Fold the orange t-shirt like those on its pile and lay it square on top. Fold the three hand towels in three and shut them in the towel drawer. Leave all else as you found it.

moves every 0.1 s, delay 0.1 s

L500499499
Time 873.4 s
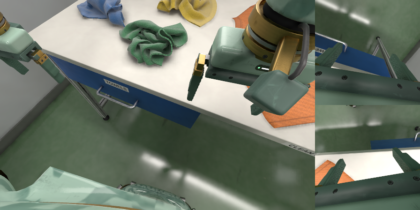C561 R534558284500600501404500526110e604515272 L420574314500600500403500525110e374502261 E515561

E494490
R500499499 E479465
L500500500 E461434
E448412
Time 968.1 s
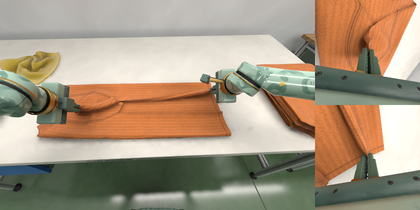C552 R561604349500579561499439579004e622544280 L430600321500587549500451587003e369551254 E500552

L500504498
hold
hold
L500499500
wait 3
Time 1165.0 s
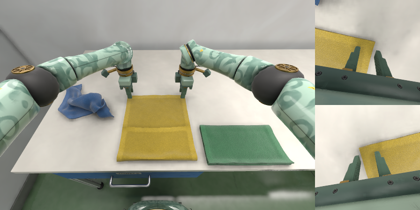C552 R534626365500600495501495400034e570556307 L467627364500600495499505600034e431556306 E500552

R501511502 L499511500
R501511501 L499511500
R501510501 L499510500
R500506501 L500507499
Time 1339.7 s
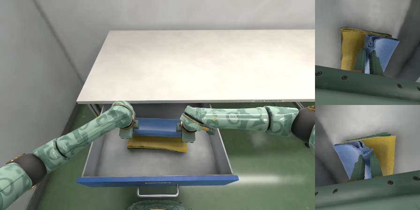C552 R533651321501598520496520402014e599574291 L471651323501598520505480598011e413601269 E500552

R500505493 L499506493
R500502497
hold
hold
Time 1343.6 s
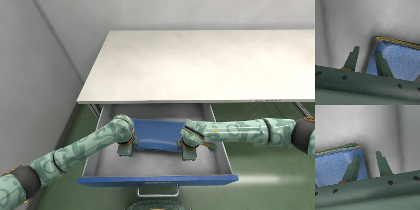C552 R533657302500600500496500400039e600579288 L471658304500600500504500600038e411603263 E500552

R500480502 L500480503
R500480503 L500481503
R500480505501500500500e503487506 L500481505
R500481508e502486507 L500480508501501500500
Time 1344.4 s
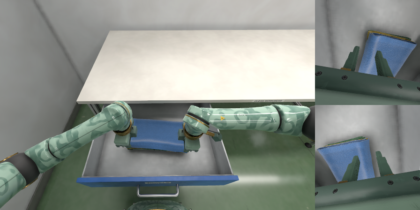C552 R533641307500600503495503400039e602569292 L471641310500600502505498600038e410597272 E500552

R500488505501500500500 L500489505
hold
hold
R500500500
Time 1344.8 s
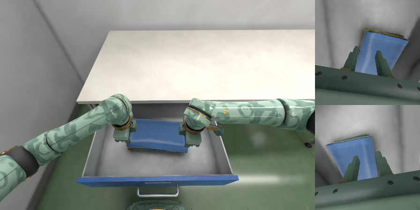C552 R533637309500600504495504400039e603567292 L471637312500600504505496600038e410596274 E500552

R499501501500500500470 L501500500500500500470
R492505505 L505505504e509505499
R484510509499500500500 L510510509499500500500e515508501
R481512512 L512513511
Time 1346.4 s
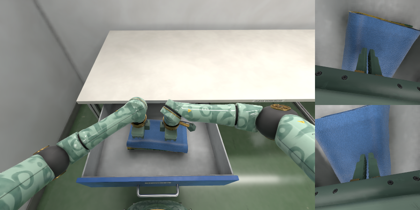C552 R517655320500600500496500400007e581578296 L482655322500600500505500600005e426601276 E500552

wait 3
R500502497 L500502497
R500504495 L500504495
R500505494 L500506493
R500505494 L500506494
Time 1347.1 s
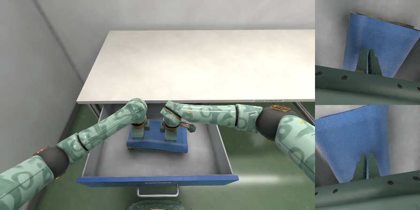C552 R517656319500600500496500400007e581579296 L482656321500600500505500600005e426602275 E500552

R500506493 L500506494
R500505493 L500505493
R500503493 L500503492
R500501491 L500501491
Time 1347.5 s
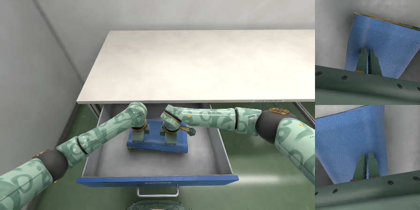C552 R517658317500600500496500400007e582581295 L482659318500600500505500600005e425603273 E500552

R500501490 L500500491
R500501490 L500500491
R500500491 L499501491
R500500491 L499501490
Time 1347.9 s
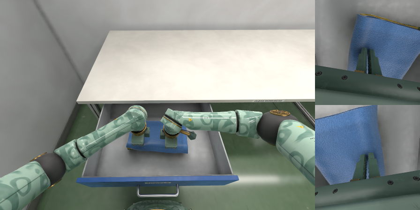C552 R517659313500600500496500400007e583582294 L482659314500600500505500600005e424604271 E500552

R500499490 L500499490
R500498490 L500498490
R500497490 L500497490
R500497490 L500498490
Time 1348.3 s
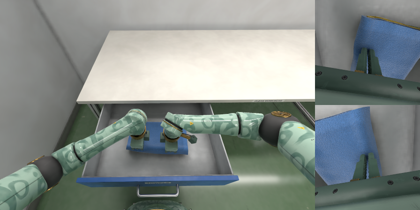C552 R517658309500600500496500400007e584582293 L482659310500600500505500600005e422604269 E500552

R500498490 L500498490
R500498490 L500497491
L500498494
hold
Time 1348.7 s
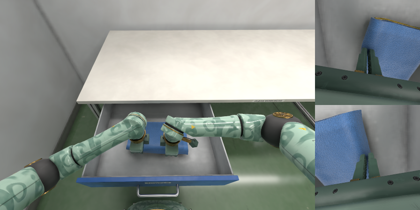C552 R517657305500600500496500400007e585582293 L482658307500600500505500600005e421605268 E500552

hold
hold
R500491498 L500491498
R500483497e502489506 L500483497e498499500
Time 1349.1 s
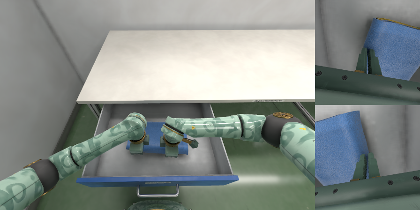C552 R517656304500600500496500400007e585582293 L482657306500600500505500600005e421605268 E500552

R500480497 L499480497
R502481497 L499481497
R510480501 L493481501501499500500
R518480506501499500500 L488480505
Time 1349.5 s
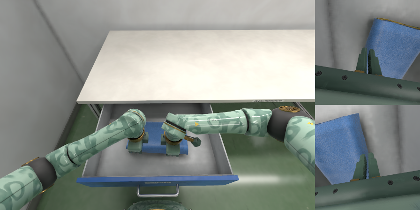C552 R518648304500600500496500400007e588577295 L481649305500600501504499600005e419603269 E500552

R522479508 L485479506501499500500
R522480507501499499500 L484479506501499500500
R523479507501499499500 L484479507501499500500
R523480507501499500500 L485480506501499500500
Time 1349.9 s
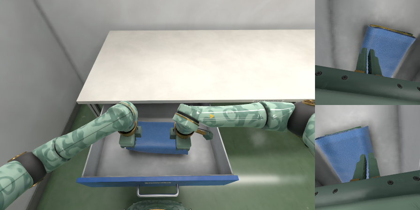C552 R528639307500600502497502400007e597570294 L474640308500600502503498600005e412599272 E500552

R523480508501498500500 L485480506
R521481507 L486481506501499500500e489489505
R513488504 L491488504e494494503
L496496501e498498501
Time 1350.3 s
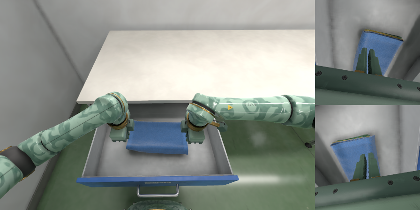C552 R536632310500600503499503400007e605564292 L469632311501600504501496600005e407594274 E500552

hold
R500499500
hold
hold
hold
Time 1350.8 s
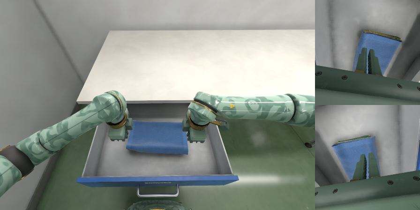C552 R536632310500600503499503400007e605564292 L469632311500600504501496600005e407594274 E500552

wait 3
B500499500
L498499500 B500498500
R501500499 L497499500 B500497500
L496500499 B500496500
L496500499 B500496500
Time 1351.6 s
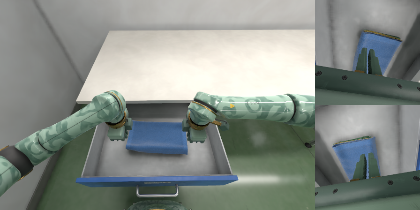C552 R536632310500600503499503400007e605564292 L468632311501600504501496600005e407594273 E500552

L495500500 B500495500
L493500500 B500494500
L493500500 B500493500
L493499500 B500492500
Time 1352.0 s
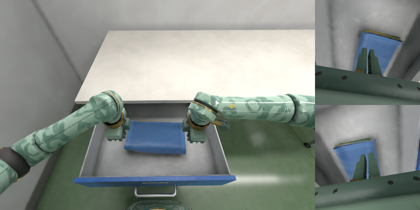C552 R536632310500600503499503400007e606564292 L465632311501600504501496600005e405594272 E500552

L491499500 B500492500
L490500499 B500491500
L490500499 B499490500
L490499500 B499489500
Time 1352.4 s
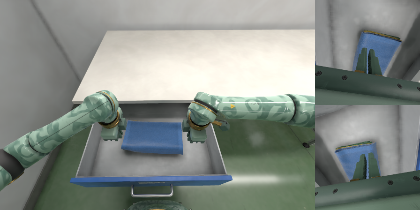C552 R536632310500600503499503400007e606564292 L462632311501600504501496600005e402593270 E500552

R500499500501500500500 L489499500 B500489500
L488500500 B500488500
L486500500e493499493 B500487500
L487500499e493499493 B500487500
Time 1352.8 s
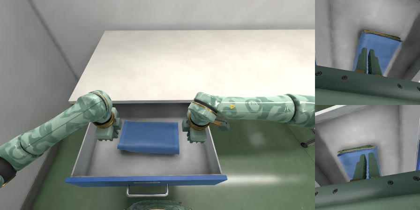C552 R536632310500600504499504400007e606564292 L457632311501600504501496600005e399592267 E500552

L486500500500500501500e492498493 B500486500
L485500500 B500485500
L485499500 B500485500
L485499500 B499485500
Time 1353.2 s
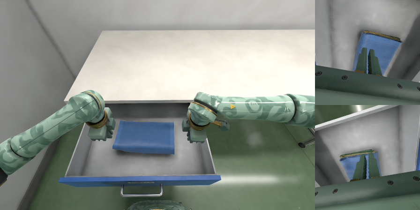C552 R536632310500600504499504400007e606564292 L451632311500600504501496600005e395591265 E500552

R500500499 L484500500 B499484500
L483500499 B500484500
L484500500 B500483500
L483500500 B500483500
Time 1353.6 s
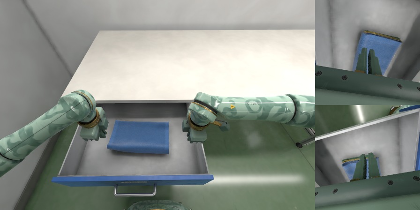C552 R536632310500600504499504400007e606564292 L443632311500600504501496600005e390589261 E500552

L483499499 B500483500
L483499500 B500483500
L482500500e493497490 B500483501
L482500500 B499482500
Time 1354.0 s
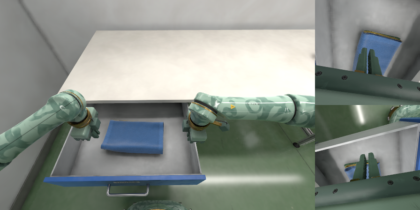C552 R536632310500600504499504400007e606564292 L436632311500600504501496600005e387587257 E500552

L482499500 B499482500
L482499500 B500482500
L482500500 B500482500
L482501500 B500482500
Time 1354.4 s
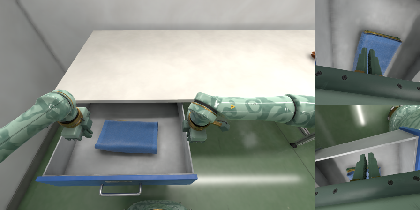C552 R536632310500600504499504400007e606564292 L428632311500600504501496600005e383584253 E500552

L483499500 B500483500
L482499500 B500482500
L482500500 B499482500
L483500500 B499483500
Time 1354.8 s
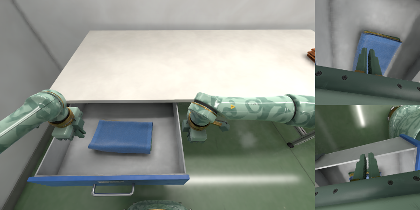C552 R536632310500600504499504400007e606564292 L421632311500600504501496600005e380581250 E500552

L483499499 B500484500
L483499500 B500484500
L484500500e496497493 B500483500
L485500500 B500484500
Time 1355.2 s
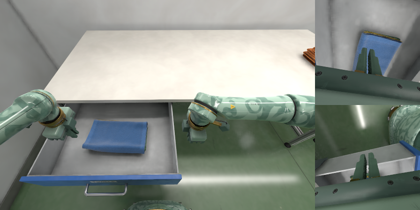C552 R536632310500600504499504400007e606564292 L414632311500600504501496600005e377578247 E500552

L485500500 B500484500
L485499500 B500485500
L485500499 B500485501
L486499500 B499486500
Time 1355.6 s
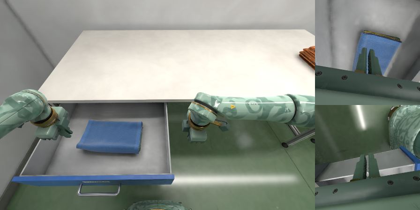C552 R536632310500600504499504400007e606564292 L407632311500600504501496600005e375576244 E500552

L486499500 B499487500
L488500499 B500488500
L488500500 B500488500
L488500501 B500488500
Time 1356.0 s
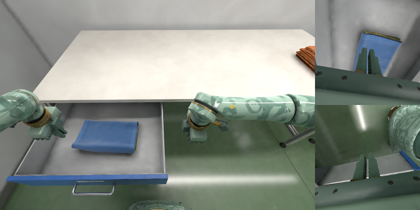C552 R536632310500600504499504400007e606564292 L402632311500600504501496600005e373573243 E500552

L490499500 B500489500
L490499499 B500490500
L490500499 B500491500
L491500500 B500491500
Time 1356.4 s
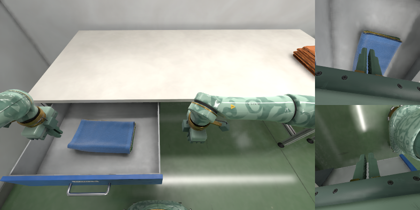C552 R536632310500600504499504400007e606564292 L397632311500600504501496600005e372572241 E500552

L493499500 B500492500
L494499500 B500493500
L494500500 B500494500
L494500500 B499495500
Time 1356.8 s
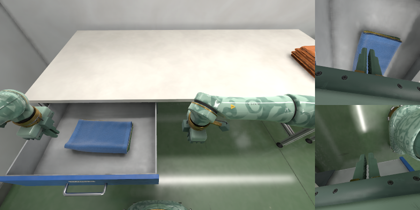C552 R536632310500600504499504400007e606564292 L394632311500600504501496600005e371571241 E500552

L496500499 B499496500
L497499499 B500497500
L497499500 B500497500
hold
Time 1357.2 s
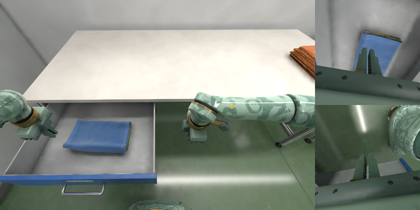C552 R536632310500600504499504400007e606564292 L392632311500600504501496600005e371570240 E500552

hold
hold
L499500500
hold
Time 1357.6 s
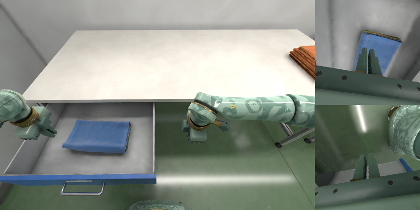C552 R536632310500600504499504400007e605564292 L392632311500600504501496600005e371570240 E500552

hold
hold
L499500487501500500527
L498501474502500500500
L498500472503500500500
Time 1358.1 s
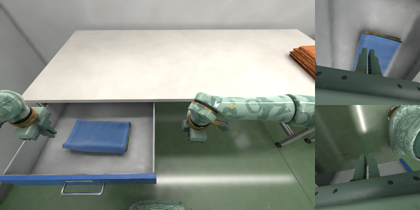C552 R536632310500600504499504400007e605564292 L391632308500600505501495600026e368564235 E500552

L499500477
L500501480501501499500e493471489
L500501480501501499500e498490483
L499500478502500500500e503511470
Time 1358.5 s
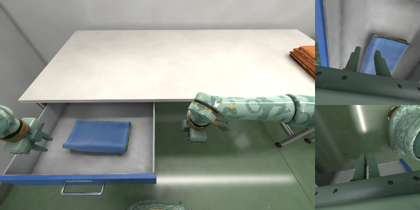C552 R536632310500600504499504400007e605564292 L391633298500600508502492600032e365553229 E500552

L497500475502500501500e508524461
L495500473502500501500e511523457
L496502469503500500500
L497503466503500500500
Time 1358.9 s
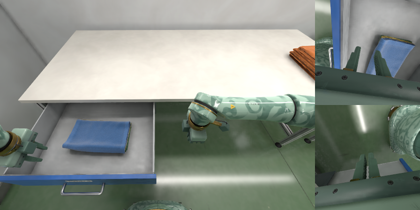C552 R536632310500600504499504400007e605564292 L390633288500599512502488599032e370563211 E500552

L498503464504500500500
L499502465504500501500
L498502464504499501500e536516450
L498503465504499500500e544519450
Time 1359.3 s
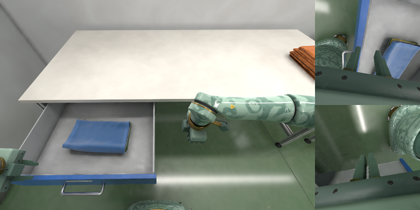C552 R536632310500600504499504400007e605564292 L389634273500598518502482598032e382570190 E500552

L500505467505500500500e551521455
L507509477508500500500e555524464
L513514487510500500500e554523473
L515516492511500500500
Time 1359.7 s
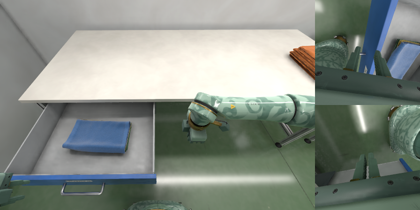C552 R536632310500600504499504400007e605564292 L391637261501596528502472596032e405579174 E500552

L515516492512500500500
L515516491512500500500
L516516492511500500500
L521515496510499500500
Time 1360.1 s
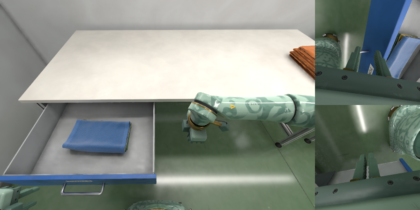C552 R536632310500600504499504400007e605564292 L398644258501590544502456590032e424582167 E500552

L526514499509499500500
L528514501509499500500e542505498
L527514501508499500500
L527514501508499500500
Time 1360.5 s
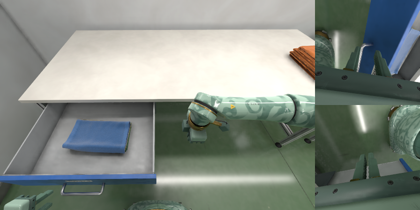C552 R536632310500600504499504400007e605564292 L409650258500583556501444583032e441583165 E500552

L527513500508499500500
L528513500508499500500
L526512500508499499500
L515507500
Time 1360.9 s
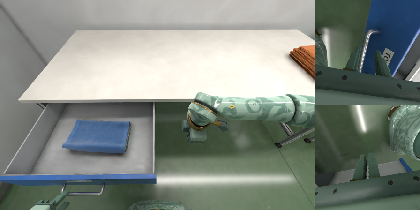C552 R536632310500600504499504400007e605564292 L421656258499576565500435576032e451582165 E500552

hold
L500500500500500500500
hold
L500501501500500500496
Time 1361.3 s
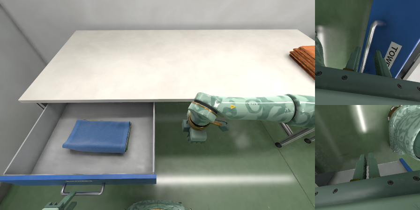C552 R536632310500600504499504400007e605564292 L423657258499574567499433574032e451581165 E500552

L500507507
L500513513
L500516515
L500514514
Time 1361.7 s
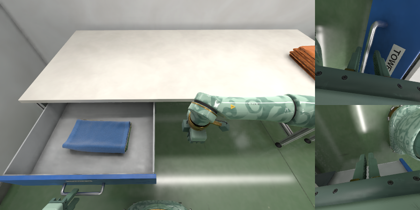C552 R536632310500600504499504400007e605564292 L423662263499574567499433574028e451587168 E500552

L500508508
hold
hold
L500500500
hold
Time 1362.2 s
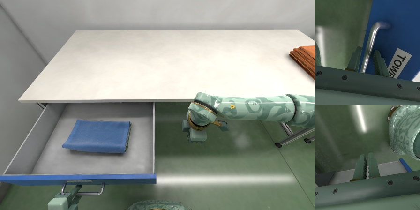C552 R536632310500600504499504400007e605564292 L423664265499574567499433574028e451589171 E500552

L500500500500500500472
hold
hold
hold
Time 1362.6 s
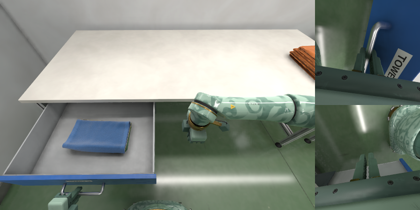C552 R536632310500600504499504400007e605564292 L423665265499574567499433574012e451589171 E500552

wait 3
L500499501
L500499504
L499499509
L499499513
L499499515
L500499515
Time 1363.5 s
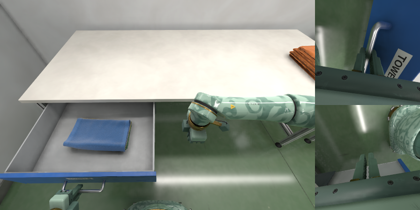C552 R536632310500600504499504400007e605564292 L423665269499575566499434575012e452593174 E500552

L500499516
L500499517e493510509
L500499519
L500499519
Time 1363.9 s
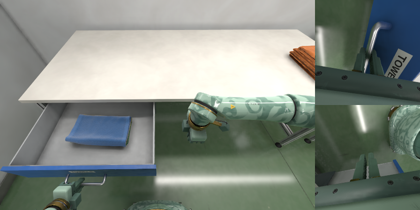C552 R536632310500600504499504400007e605564292 L423664275499575566499434575012e451597178 E500552

L500499520e493510511
L500499521e488510511
L500499521
L500499521
